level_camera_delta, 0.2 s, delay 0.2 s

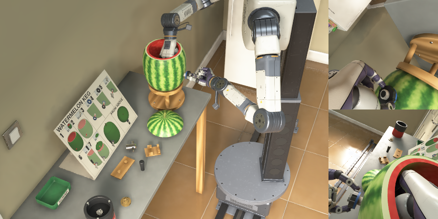R -4 1363 1656, 29 95 -8, -46 7 -88, 0, tips 15 37 124, 19 53 126, 6 45 63, -10 42 56, -22 42 51. L 61 1398 1629, -92 -1 40, -35 -45 -82, 19, tips 18 -24 124, 15 -70 125, 6 -45 62, -10 -42 56, -22 -41 51. Base. Camera 1593, -3 70 71, 100 5 0

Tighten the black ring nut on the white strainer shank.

R501500500500500500501t502518493i502483492m500500500r500500501l500500500 L499501499410500538485t499485496i502513497m500501501r500500500l500500500 B500500500
